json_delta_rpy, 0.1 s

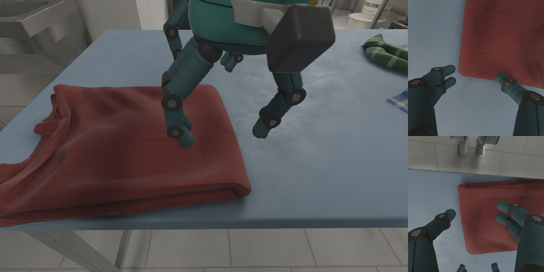R 353 -23 899, 0 11 -99, -13 99 11, 69, tips 0 -44 145, 12 42 146, -12 42 146. L 527 -2 896, -1 11 -99, -28 95 11, 69, tips 0 43 146, 12 -42 147, -12 -42 147. Base. Head 0 45. Camera 190 0 1046, 71 0 -70, 0 -100 0

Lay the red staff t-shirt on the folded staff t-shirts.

{"right": {"position": {"x": 0.0, "y": -4.5, "z": -3.5}}, "left": {"position": {"x": -0.9, "y": -4.8, "z": -2.7}, "rotation": {"roll": 0.2, "pitch": 0.3, "yaw": -3.0}}}
